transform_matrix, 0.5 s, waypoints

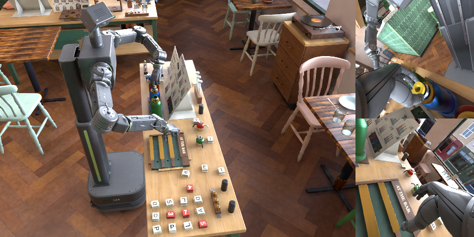R 411 -341 149, 0 1 -100, 87 49 1, 62, tips 13 2 105, 20 77 105, 5 77 105, -8 34 55, -18 33 50. L 351 82 209, 1 -1 -100, 41 91 -1, 22, tips 13 -21 104, 20 -57 105, 5 -55 105, -8 -36 47, -18 -35 42. Base. Camera 308 -1495 1312, 9 74 -66, 99 -13 -1
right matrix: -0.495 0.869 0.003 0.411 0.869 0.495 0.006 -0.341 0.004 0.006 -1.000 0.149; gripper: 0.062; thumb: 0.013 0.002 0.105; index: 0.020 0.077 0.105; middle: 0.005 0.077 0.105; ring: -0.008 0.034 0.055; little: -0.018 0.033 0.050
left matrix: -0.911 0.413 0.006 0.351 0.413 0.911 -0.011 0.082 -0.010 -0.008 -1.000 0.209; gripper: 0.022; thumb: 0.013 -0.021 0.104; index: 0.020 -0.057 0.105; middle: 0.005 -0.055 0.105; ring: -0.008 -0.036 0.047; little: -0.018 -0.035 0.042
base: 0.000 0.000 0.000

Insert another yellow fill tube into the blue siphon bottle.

right matrix: -0.495 0.869 0.003 0.411 0.869 0.495 0.005 -0.341 0.003 0.005 -1.000 0.150; gripper: 0.063; ring: -0.008 0.034 0.054
left matrix: -0.911 0.413 0.008 0.351 0.412 0.911 -0.011 0.082 -0.012 -0.007 -1.000 0.205; gripper: 0.008; thumb: 0.013 -0.025 0.103; index: 0.020 -0.055 0.105; middle: 0.005 -0.053 0.105
